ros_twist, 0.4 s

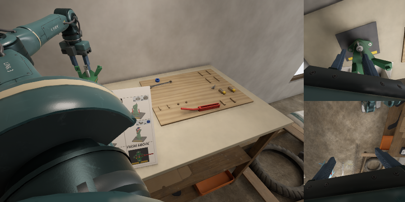R 357 -382 368, 0 0 -100, 0 100 0, 110. L 182 769 229, 0 0 -100, 71 -71 0, 46. Base. Head 54 40. Camera 79 69 557, 45 62 -64, 81 -58 0

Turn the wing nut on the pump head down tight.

right_twist: {linear: {x: 0.000, y: 0.000, z: 0.000}, angular: {x: 0.00, y: 0.00, z: 0.00}}
right_gripper: {position: 0.110}
left_twist: {linear: {x: -0.024, y: 0.004, z: 0.000}, angular: {x: -0.02, y: 0.01, z: 0.00}}
left_gripper: {position: 0.046}
cmd_vel: {linear: {x: 0.000, y: 0.000}, angular: {z: 0.000}}
head: {pan: 0.00, tilt: 0.00}
